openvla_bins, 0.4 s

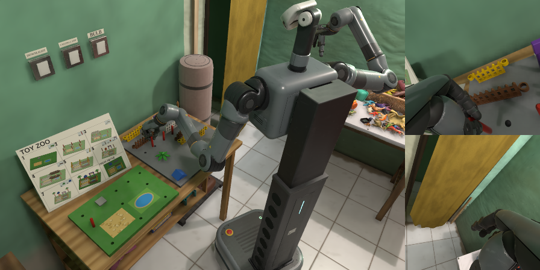R 598 -447 1545, -2 77 64, -9 -64 77, 96, tips 17 -13 122, 29 106 123, 6 107 125, -18 107 121. L -264 11 1543, -3 77 64, 97 18 -16, 2, tips 17 -37 123, 24 -53 124, 6 -57 125, -13 -42 57. Base. Camera 1107, 3 -77 -64

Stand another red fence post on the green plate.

128 128 128 128 128 128 255 128 128 128 128 128 128 128 128 128 128 128 128 116 175 70 128 116 118 0 127 127 127 128 129 128 128 129 128 128 127 127 128 128 128
